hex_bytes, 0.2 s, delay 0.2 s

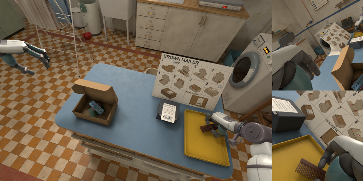R 461 688 278, 0 100 2, -20 -2 98, 17, tips 24 32 133, 26 83 135, 8 56 79. L -432 410 437, 28 95 10, -84 30 -45, 56, tips 21 -20 153, 30 -96 155, 6 -97 155. Base. Camera 730, 4 79 61, 100 -5 0

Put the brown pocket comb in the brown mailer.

A547527DF7DE7EB7CAFC1800800800800800800800800800800800800800800800864800800800800800800800800800800800800
